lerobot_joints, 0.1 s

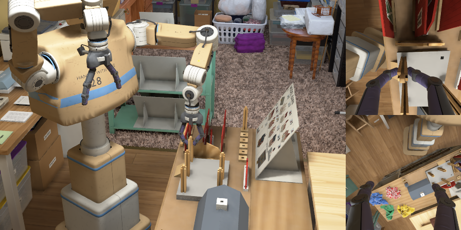R joints 158 18 -126 93 -85 61 56, 336 -234 535, 0 0 -100, 0 100 0, 126, tips 0 -74 146, 0 74 147. L joints 91 32 -118 109 -64 -6 15, 332 240 128, -2 -1 -100, 87 49 -3, 14, tips 0 15 146, 0 -16 146. Torso joints 619. Base. Camera 1390 -1187 1181, -56 69 -46, 78 62 -1
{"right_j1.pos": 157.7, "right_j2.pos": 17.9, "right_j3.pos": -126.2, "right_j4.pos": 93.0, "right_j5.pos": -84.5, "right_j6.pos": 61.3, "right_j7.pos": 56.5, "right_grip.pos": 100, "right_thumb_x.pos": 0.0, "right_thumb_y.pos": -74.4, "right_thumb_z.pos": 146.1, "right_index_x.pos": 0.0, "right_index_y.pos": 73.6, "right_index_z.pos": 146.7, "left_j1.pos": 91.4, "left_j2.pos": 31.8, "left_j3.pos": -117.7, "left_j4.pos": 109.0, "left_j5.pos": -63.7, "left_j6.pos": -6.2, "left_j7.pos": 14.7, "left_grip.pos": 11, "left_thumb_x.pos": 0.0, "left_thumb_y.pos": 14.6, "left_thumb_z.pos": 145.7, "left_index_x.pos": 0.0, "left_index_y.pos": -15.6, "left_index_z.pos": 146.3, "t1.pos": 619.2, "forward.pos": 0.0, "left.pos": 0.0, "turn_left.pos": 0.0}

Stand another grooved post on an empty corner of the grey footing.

{"right_j1.pos": 157.7, "right_j2.pos": 17.7, "right_j3.pos": -126.3, "right_j4.pos": 92.9, "right_j5.pos": -84.5, "right_j6.pos": 61.4, "right_j7.pos": 56.3, "right_grip.pos": 100, "right_thumb_x.pos": 0.0, "right_thumb_y.pos": -74.4, "right_thumb_z.pos": 146.1, "right_index_x.pos": 0.0, "right_index_y.pos": 73.6, "right_index_z.pos": 146.8, "left_j1.pos": 91.2, "left_j2.pos": 31.8, "left_j3.pos": -117.9, "left_j4.pos": 108.8, "left_j5.pos": -63.5, "left_j6.pos": -6.4, "left_j7.pos": 14.5, "left_grip.pos": 0, "left_thumb_x.pos": 0.0, "left_thumb_y.pos": 10.2, "left_thumb_z.pos": 144.5, "left_index_x.pos": 0.0, "left_index_y.pos": -8.4, "left_index_z.pos": 144.2, "t1.pos": 619.0, "forward.pos": -0.1, "left.pos": 0.1, "turn_left.pos": 0.0}
